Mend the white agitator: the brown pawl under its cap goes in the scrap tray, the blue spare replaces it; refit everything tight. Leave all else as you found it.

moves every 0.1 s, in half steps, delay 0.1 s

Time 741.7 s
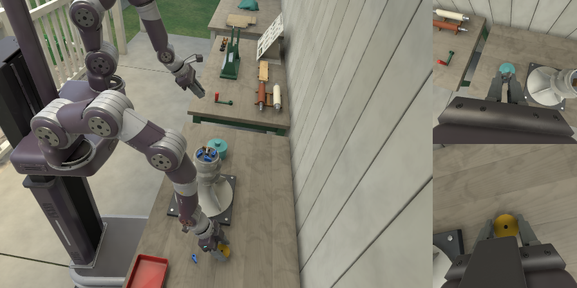C542 R529741371556582489480500402053e480626381 L501659502561579509497514401016e435551493

hold
hold
hold
R496500501
hold
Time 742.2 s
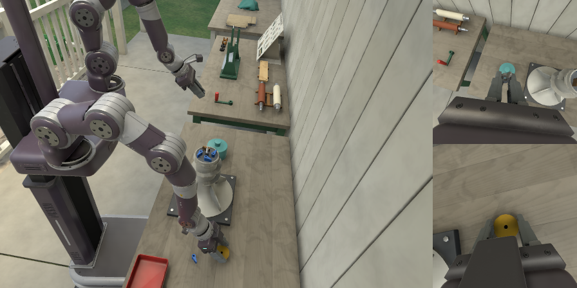C542 R529742371557582489480500402053e480627381 L501659502561579509497514401016e435551493

R496504501
R498508501
R498510501
R498510501
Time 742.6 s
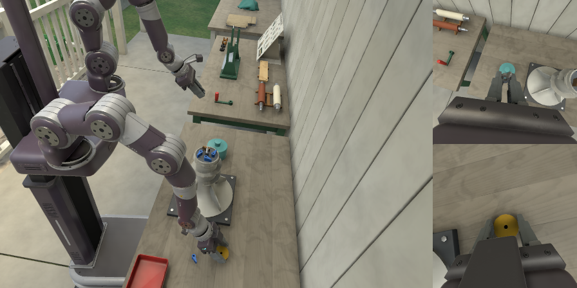C542 R529744371557582489480500402053e480629381 L501659502561579509497514401016e435551493

R498510501
R498510501
R498498501
hold
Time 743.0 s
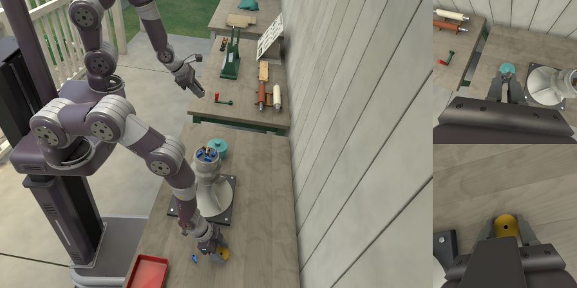C542 R529745371557581489480500402053e480630381 L501659503561579509497514401016e436552493

hold
hold
hold
hold
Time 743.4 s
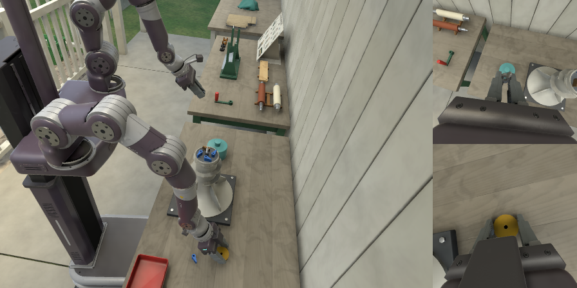C542 R529745371557582489481500402053e480630381 L501659502561579509497514401016e435551493

R497498499500500500521
hold
R498496501
hold
hold
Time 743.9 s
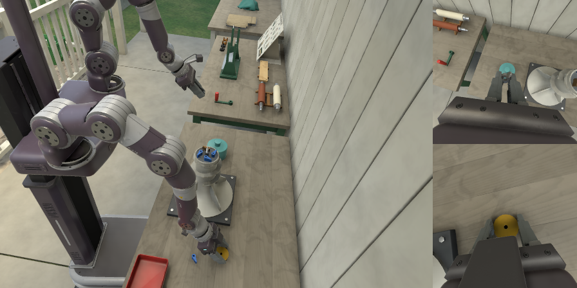C542 R529745371557582489481500402053e480629381 L501659502561579509497514401016e435551493

hold
hold
hold
hold
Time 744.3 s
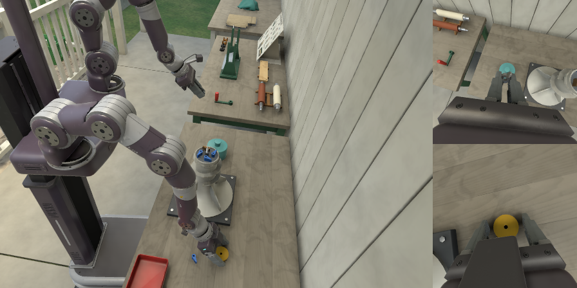C542 R529745371557582489481500402074e480629381 L501659502561579509497514401016e435551493

hold
R498480501
R498456501498496501500
R498420505486478503500
R496392514472456505497
R493376530458434508500
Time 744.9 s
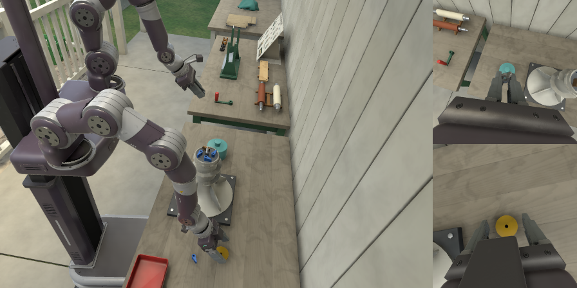C542 R529733372557582489491493401072e480614381 L501659502561579510497514401016e436551493

R490378544450418509491
R487386555446408508500
R486396562443404507487
R486408568443404505500
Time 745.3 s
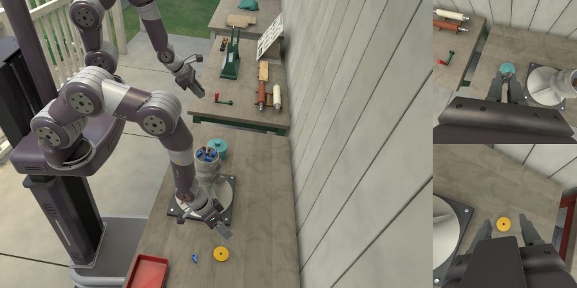C542 R527709381558582493547461421050e475592388 L501659503561579510497514401016e436552493

R484414575444402504487
R479420581449400511500
R477424586451400517489
R472426596456400526500
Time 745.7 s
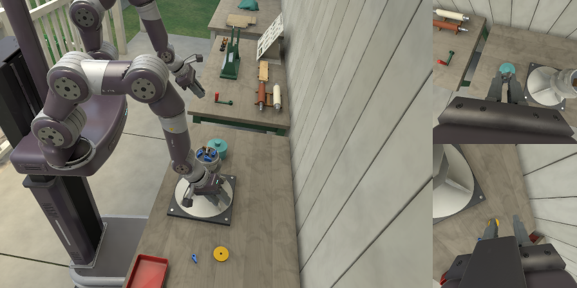C542 R523691397555584501583446488025e466575397 L501659503561579510497514401016e436552493

R470430602462406530497e470434547 Le498500501
R474446583474432528500
R478464565487458524500
R480474558493474522500
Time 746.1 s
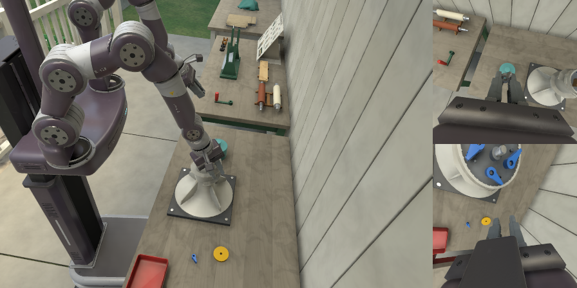C542 R518679414536593506581466548022e461565404 L501659503561579509497514401016e436552493

R481472555495478521500
R479468562493476523500
R469460587492472530500
R465458605488470534500
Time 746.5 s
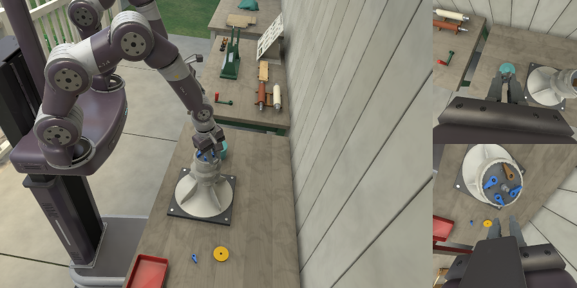C542 R514673427519598505576482562022e460563411 L501659503561579510497514401016e435552493

R468470602489472529500
R477490580493478522500
R487510543
R494518513501496504500
